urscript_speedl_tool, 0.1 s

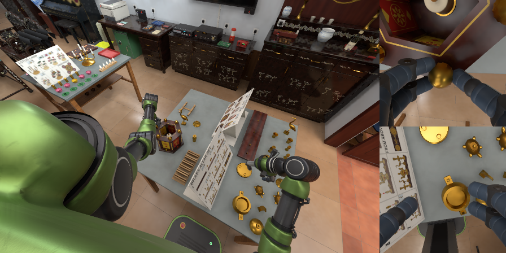R 315 674 244, 10 99 14, 84 -1 -55, 53, tips 0 -36 145, 12 35 146, -12 34 146. L -242 837 638, 14 98 16, -60 21 -77, 16, tips 0 17 145, 12 -16 147, -12 -16 146. Base. Head 28 53. Camera 1820, 0 80 60, 100 0 0

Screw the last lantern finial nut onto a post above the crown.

speedl(in_tool([0.000, 0.000, 0.000, 0.00, 0.00, 0.00]), a=5) # right
rq_move(147) # right
set_thumb([0.000, 0.000, 0.000]) # right
set_index([0.000, 0.000, 0.000]) # right
set_middle([0.000, 0.000, 0.000]) # right
speedl(in_tool([-0.007, -0.001, 0.001, 0.01, 0.46, 2.06]), a=5) # left
rq_move(253) # left
set_thumb([0.000, 0.000, 0.000]) # left
set_index([0.000, 0.000, 0.000]) # left
set_middle([0.000, 0.000, 0.000]) # left
set_base([0.000, 0.000, 0.00])
set_head([0.00, 0.00])
